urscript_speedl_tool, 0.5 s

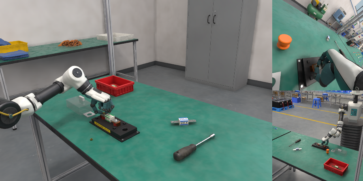R -165 469 956, 4 100 -5, 100 -4 3, 2, tips 17 34 107, 18 58 108, 6 45 65, -10 42 57, -22 41 52. Base. Camera 513, -1 35 94, 100 4 0

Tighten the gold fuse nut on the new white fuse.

speedl(in_tool([0.002, 0.004, 0.000, 0.00, -0.01, -1.99]), a=5)
rq_move(244)
set_thumb([0.000, 0.003, -0.001])
set_index([0.002, 0.000, 0.000])
set_middle([0.000, 0.000, 0.000])
set_ring([0.000, 0.000, 0.002])
set_little([-0.001, 0.000, 0.002])
set_base([0.000, 0.000, 0.000])
